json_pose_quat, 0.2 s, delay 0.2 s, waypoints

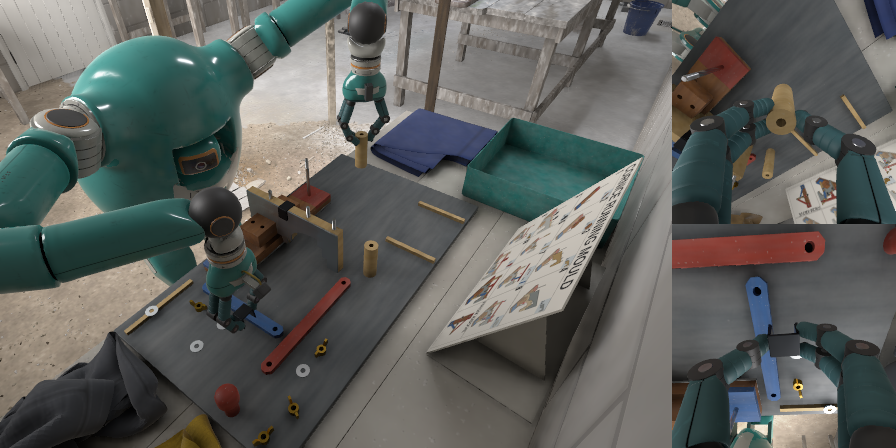R 466 -219 72, 0 0 -100, 1 -100 0, 23, tips 0 -20 145, 12 20 147, -12 20 146. L 427 216 204, 0 -1 -100, 69 72 -1, 16, tips 0 16 145, 12 -17 146, -12 -17 146. Base. Camera 871 -473 686, -45 59 -67, 81 59 -2
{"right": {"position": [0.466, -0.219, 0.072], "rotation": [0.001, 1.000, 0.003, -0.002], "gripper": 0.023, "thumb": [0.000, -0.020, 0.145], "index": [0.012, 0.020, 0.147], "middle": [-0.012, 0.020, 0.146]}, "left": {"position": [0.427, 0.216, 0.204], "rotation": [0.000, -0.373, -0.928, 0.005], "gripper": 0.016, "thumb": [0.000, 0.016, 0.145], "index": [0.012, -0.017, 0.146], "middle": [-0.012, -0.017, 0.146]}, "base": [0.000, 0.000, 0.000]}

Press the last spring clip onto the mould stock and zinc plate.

{"right": {"position": [0.412, -0.152, 0.121], "rotation": [0.002, 1.000, 0.003, -0.003], "gripper": 0.008, "thumb": [0.000, 0.005, 0.133], "index": [0.012, 0.000, 0.138], "middle": [-0.012, 0.001, 0.139]}, "left": {"gripper": 0.001, "thumb": [0.000, 0.001, 0.138], "index": [0.012, -0.003, 0.140], "middle": [-0.012, -0.004, 0.141]}}
